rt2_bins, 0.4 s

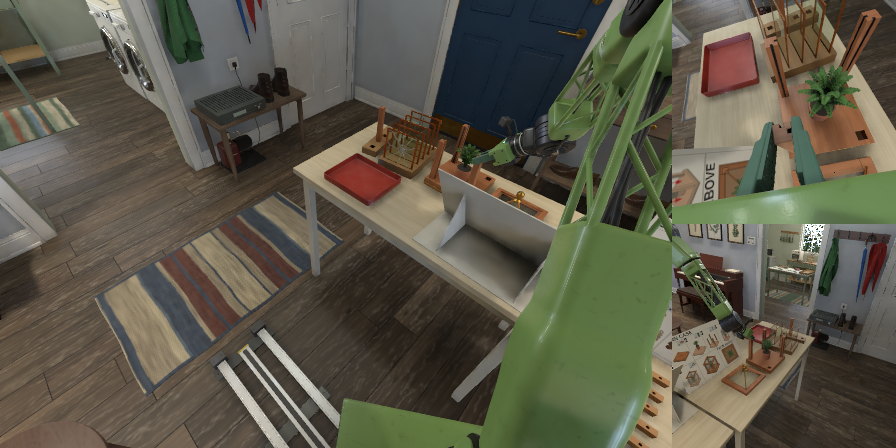R 939 -86 965, 44 55 -71, 80 -60 4, 19. Base. Camera 19 209 1557, 68 13 -73, 18 -98 0

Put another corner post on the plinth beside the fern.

0 129 122 123 138 128 128 255 128 128 128
